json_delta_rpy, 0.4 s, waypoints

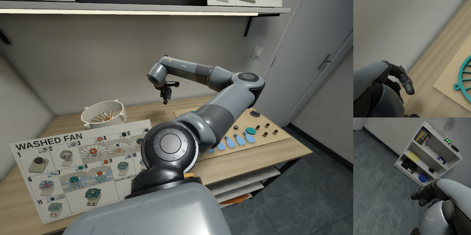R 435 -267 267, 0 0 -100, 100 1 0, 96, tips 17 -13 122, 29 106 123, 6 107 125, -18 107 121. L 164 696 173, 0 0 -100, -34 -94 0, 19, tips 17 -21 107, 26 -69 109, 6 -44 75, -13 -40 67. Base. Head 76 40. Camera 71 83 552, 19 75 -64, 97 -24 0

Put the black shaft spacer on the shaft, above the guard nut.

{"right": {"position": {"x": 0.0, "y": -0.1, "z": -0.1}, "rotation": {"roll": 0.1, "pitch": 0.0, "yaw": 0.0}, "thumb": {"thumb_x": -0.1, "thumb_y": 0.1, "thumb_z": 0.0}, "index": {"index_x": 0.0, "index_y": -0.1, "index_z": 0.0}, "ring": {"ring_x": 0.0, "ring_y": -0.1, "ring_z": 0.0}}, "left": {"position": {"x": 141.3, "y": 1.1, "z": -31.0}, "rotation": {"roll": -0.3, "pitch": -0.4, "yaw": -15.8}, "grip": 0.17, "thumb": {"thumb_x": 0.1, "thumb_y": -2.6, "thumb_z": 0.7}, "index": {"index_x": -0.2, "index_y": -0.3, "index_z": 0.3}, "middle": {"middle_x": 0.0, "middle_y": 0.0, "middle_z": -1.0}, "ring": {"ring_x": 0.0, "ring_y": -0.4, "ring_z": -0.2}}}
